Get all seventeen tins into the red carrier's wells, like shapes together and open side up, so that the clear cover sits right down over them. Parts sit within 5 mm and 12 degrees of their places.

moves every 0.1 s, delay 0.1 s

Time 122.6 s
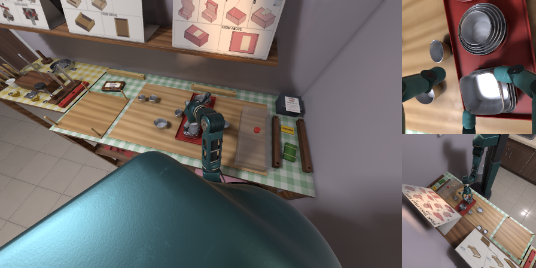C559 R488633354476587544543550425070t500458652i538522652m462522652e509641272 E549559

R497500498
Ri496498500m504498500
Ri504503501m496502501
Ri506504501m494504501
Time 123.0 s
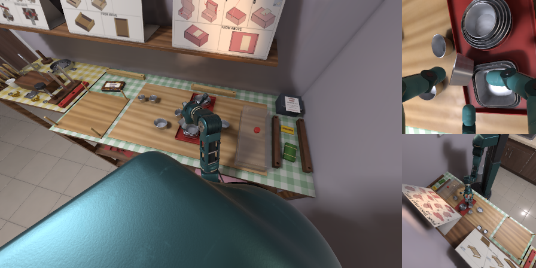C559 R486633353475586544543550425057t500458652i530517651m470517651e508641271 E549559

Rm495503501
Ri503502501m497502501
hold
hold
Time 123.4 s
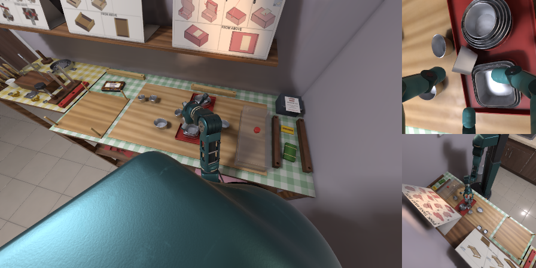C559 R486633353475586544543550425066t500458652i536521652m464521652e508641271 E549559

R498501502497497499500t500504500i497498500m503498500
R496501504495494497500t500509500i492495500m508495500
R495501505494491495500t500512500i489494500m511494500
R494502506492489495500t500512500i489494500m511494500
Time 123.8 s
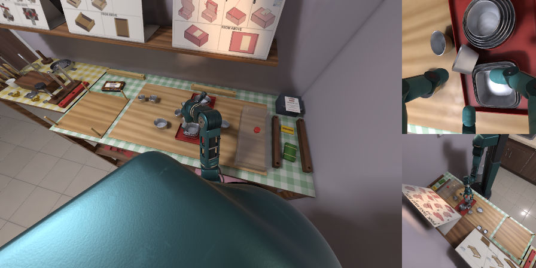C559 R485633354475589538549545425055t500464652i531518653m469518653e508640274 E549559

R494502507491488495500t500511500i490494500m510494500
R493501507490488494500t500503499i495497498m505497498
R492500507489486493500t500501500i498499500m502499500
R491501508489485493500t500501500i498499500m502499500
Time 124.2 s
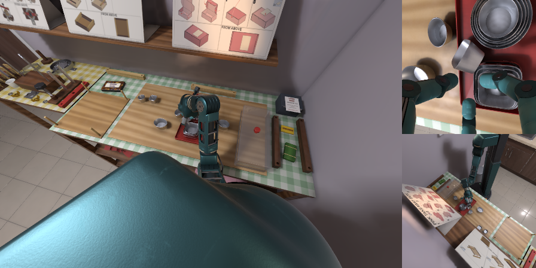C559 R482634356478595520565530431032t500475652i521512652m479512652e508634286 E549559

R491501509489485492500t500506499i493496498m507496498
R491501508488485492500t500503500i498499500m502499500
R491501508488484492500t500503499i496498498m504498498
R490503508488484493500t500499501i502501501m498501501
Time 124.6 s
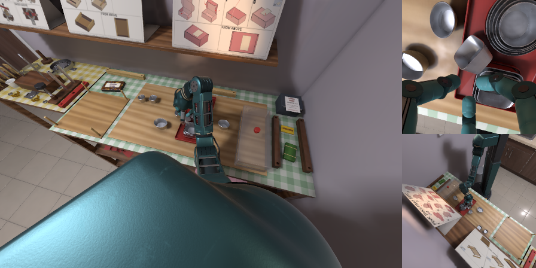C559 R478635359487599498583509444024t500479652i517510651m483510651e505624299 E549559

R490504508489485493500i502501501m498501501
R491504508489485493500
R491505508490486493500
R492506507491487493500
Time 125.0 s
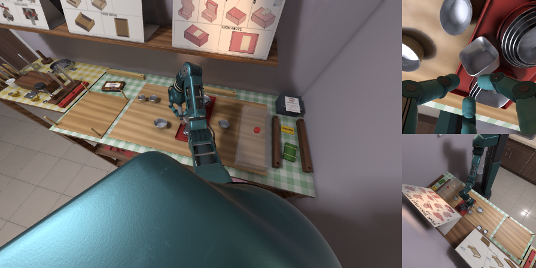C559 R475637362501598479593492465027t500478653i519511652m481511652e500611309 E549559

R492507506491488494500
R493506506492490495500
R494505505494491496500
R496505503495493496500
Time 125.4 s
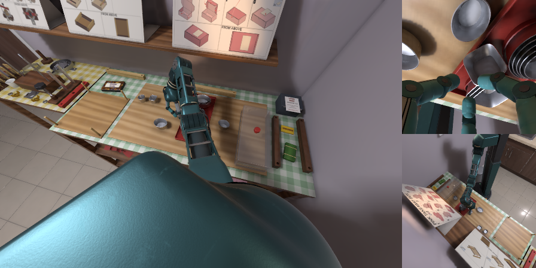C559 R472639365514594467597480484027t500478653i519511652m481511652e494597316 E549559

R498503501497496498500
hold
hold
R501503499
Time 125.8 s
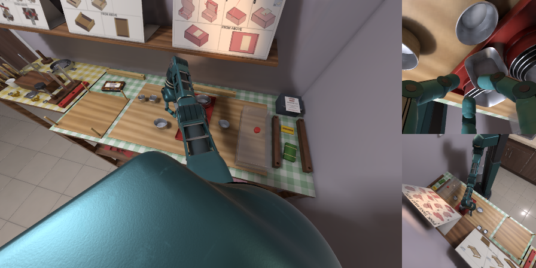C559 R471640365518592465597477490027t500478653i519511652m481511652e492589319 E549559

R501506498
R502509497
R502512496499500501500
R503514494
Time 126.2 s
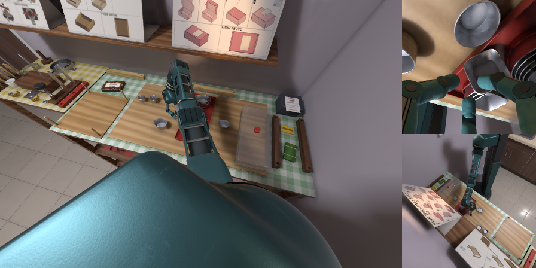C559 R472643364518592465597477490027t500478653i519511652m481511652e492592319 E549559

R503513495499501500500
R502510496499501500500
R501507497
hold
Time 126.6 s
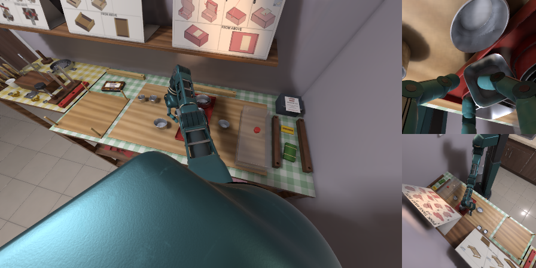C559 R473648362517591463597478489027t500478653i519511652m481511652e493596317 E549559

hold
hold
Rt500505500i496498500m504498500
hold
Rt500505500i496498500m504498500
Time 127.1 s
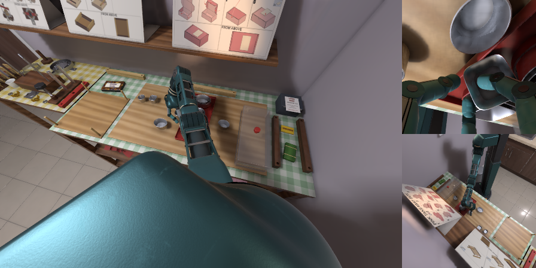C559 R473649362517591463597478489024t500480653i517510652m483510652e493596317 E549559

R501500500t500505500i496498500m504498500
Rt500505500i496498500m504498500
Rt500505500i496498500m504498500
Rt500505500i496498500m504498500
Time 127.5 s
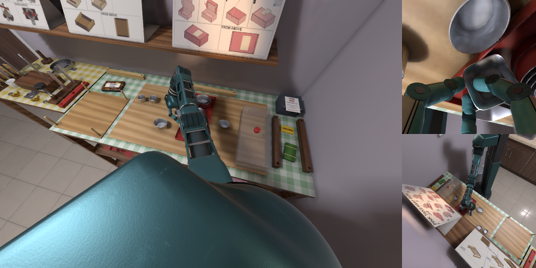C559 R473649362517591463597478489012t500487653i513507652m487507652e493596317 E549559

Rt500505500i496498500m504498500
Rt500505500i496497500m504498500
Rt500500499i500500499m504497500
Rt500499499i500500499m505497500
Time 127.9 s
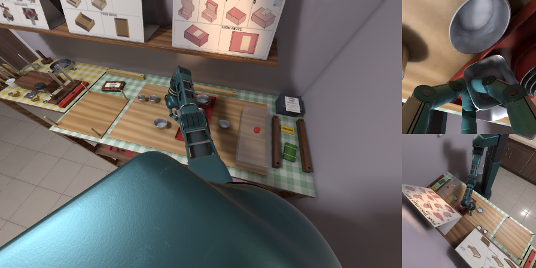C559 R473649362517591463597478489005t500491653i511506653m491505653e493596317 E549559

R500499499t500505498i494497497m503498498
R500497500t500509497i489493495m508496495
R500495500t500513494i484491491m512493491
R500491500i484491491m513493491
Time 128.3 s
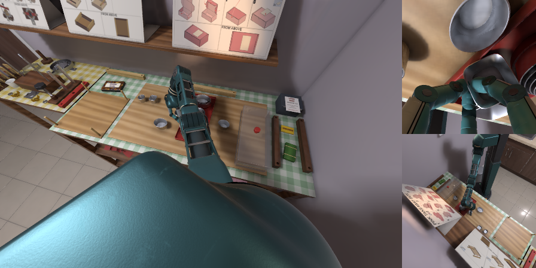C559 R473648362517591463597478489002t500493652i510506653m493504652e493597317 E549559

R500488500501499501500
R500486500504499503500
R500486499506500505500
R501487498506500505500
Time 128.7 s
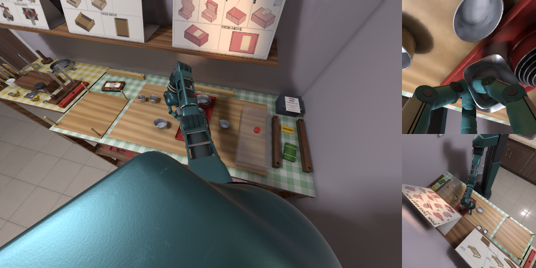C559 R473643362514593467598481489000t500493652i510506653m494504652e494598316 E549559

R501491499505500504500
R501496500
hold
R500500500
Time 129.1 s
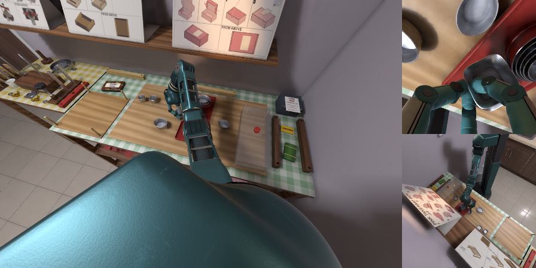C559 R473640362510596473598487488000t500493652i510506653m494504652e496603314 E549559

hold
R499499500501500501500
R499496501503500503500
R498495502506500504500
R495495504507500505500
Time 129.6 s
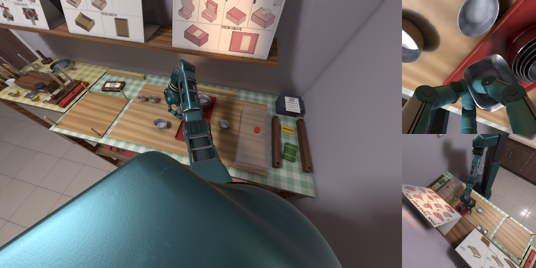C559 R473639362508596475599489488000t500493652i510506653m494504652e496604313 E549559

R492495506508500506500
R491495508510500507500
R489497509511500508500
R488497511511500508500
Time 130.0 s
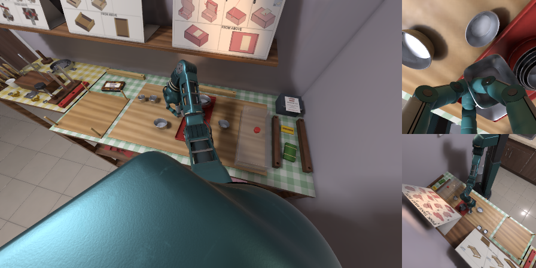C559 R469637365499599487599499487000t500493652i510506653m494504652e497608311 E549559

R487498512512500508500
R486499513513500509500
R485501513513500510500
R485502513513500510500
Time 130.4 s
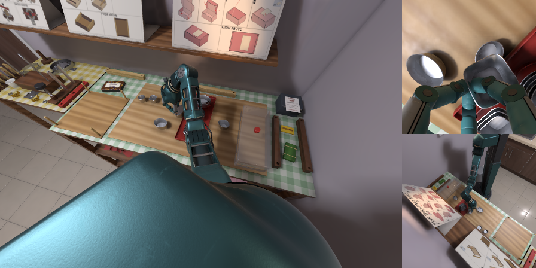C559 R463636371487599505598513488000t500493652i510506653m494504652e497612308 E549559

R485505513513500509500
R485507514513500509500
R485510513513500509500
R486513512513500509500
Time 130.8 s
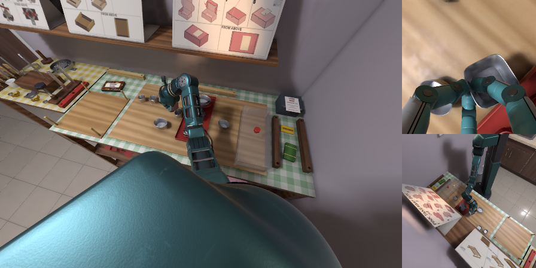C559 R456638378474593524595529492000t500493652i510506653m494504652e498618304 E549559

R487514511513500509500
R488516510512500509500
R490517509510500507500
R492517508508500505500
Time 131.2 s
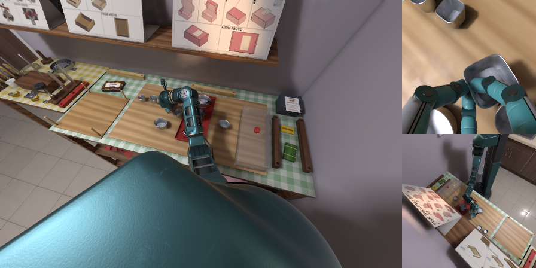C559 R450644383462583541591542499000t500493652i510506653m494504652e499624298 E549559

R494515506505500504500
R497513502
R499508500
R500504500501500500500
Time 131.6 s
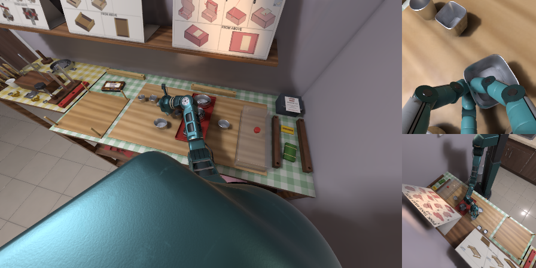C559 R447650386458577547588547502000t500493652i510506653m494504652e499626295 E549559

R500501500
hold
hold
R500502500
R500505500
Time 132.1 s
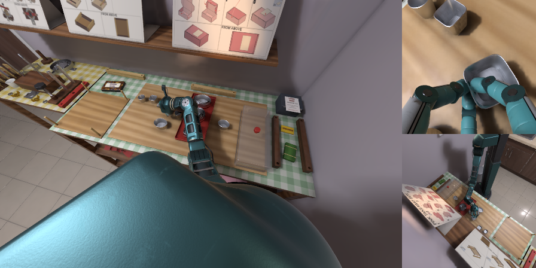C559 R447651386458577548588547503000t500493652i510506653m494504652e499626295 E549559

R500505500
R500503500
hold
hold
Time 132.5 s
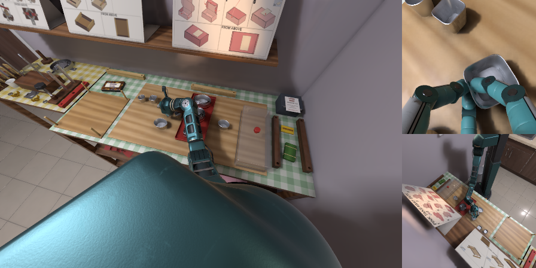C559 R447653386458577548588547503000t500493652i510506653m494504652e499626295 E549559

hold
Rt500505497i492495496m506496496
Rt500501500i499500500m501500500
Rt500499500i501500500m499500500
Rt500499500i501501500m499501500
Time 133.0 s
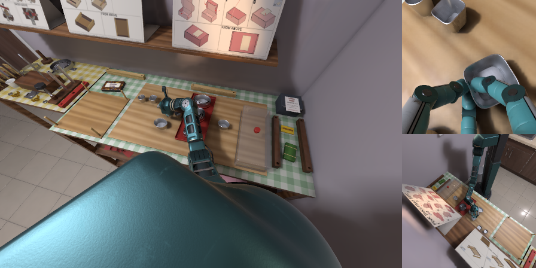C559 R447653386458577548588547503003t500492653i511506653m493504652e499626295 E549559

Rt500498499i501501499m498501499
Rt500497499i502501499m498501499
Rt500490500i507504499m493504500
Rt500489501i508505500m491505501
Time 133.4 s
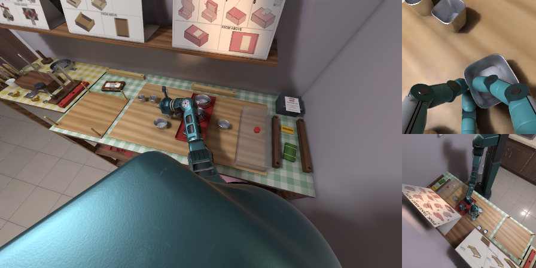C559 R447653386458577548588547503008t500489652i513507653m491505651e499626295 E549559

Ri505503500m492505501
hold
hold
hold
hold
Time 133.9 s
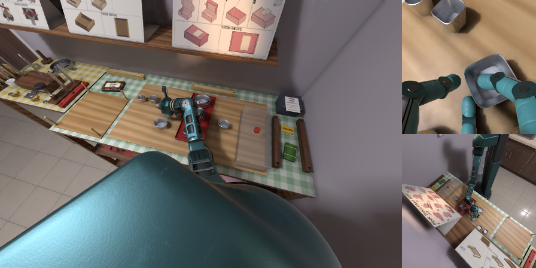C559 R447653386458577548588547503026t500479653i519511653m482511653e499626295 E549559

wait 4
R500498500
R500495500
R500491500
R500487500
R501484500
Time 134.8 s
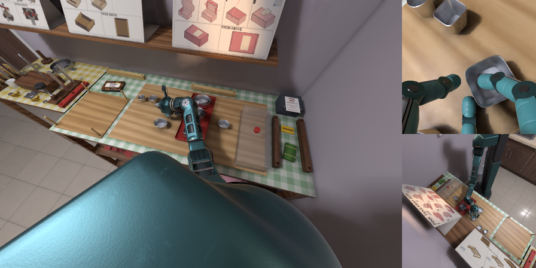C559 R447651386458577548588547503026t500479653i519511653m482511653e499626295 E549559

R501483500
R500485500
R500489500
hold
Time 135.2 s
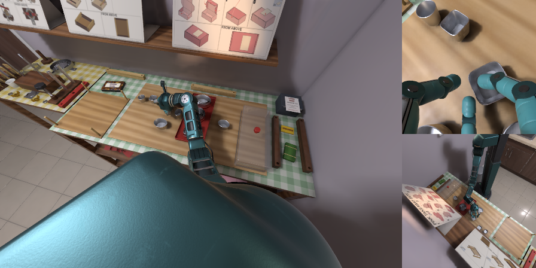C559 R447644386458577548588547503026t500479653i519511653m482511653e499625296 E549559

hold
hold
R500498501498502500500t500495500i504502500m496503500
R500496503495504501500t500489500i509505500m491505500
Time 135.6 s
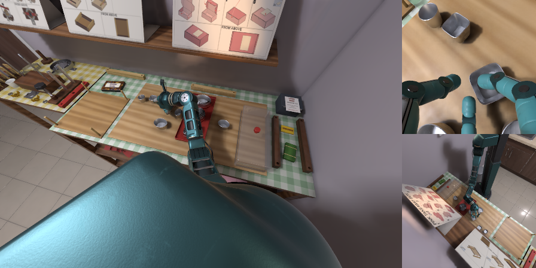C559 R447643386458577548588547503026t500479653i519511653m482511653e499625296 E549559

R499494505493505501500t500485500i513507500m487508500
R500494506492506501500t500483500i515509500m485509500
R500494506491507502500t500483500i516509500m484509500
R500494506490508502500t500485500i514508500m485508500
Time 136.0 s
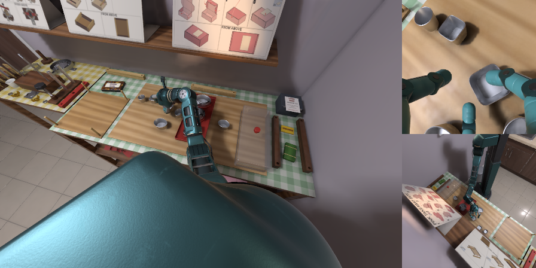C559 R447641388460581543588548492055t500463653i531518653m469518653e498622299 E549559

R500495507489508501500
R501498507489508501500
R501501507489508502500
R500502507490508502500
